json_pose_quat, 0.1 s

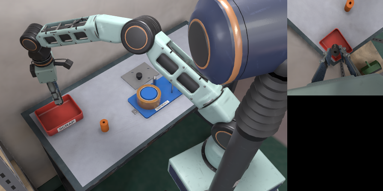R 550 386 141, 0 -1 -100, -97 24 -1, 30. Base. Camera -235 428 997, 56 -30 -77, -47 -88 0
{"arm": {"position": [0.550, 0.386, 0.141], "rotation": [0.003, 0.617, -0.787, 0.006], "gripper": 0.030}, "base": [0.000, 0.000, 0.000]}

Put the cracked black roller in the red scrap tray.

{"arm": {"position": [0.556, 0.410, 0.110], "rotation": [-0.002, 0.593, -0.805, 0.003], "gripper": 0.022}}
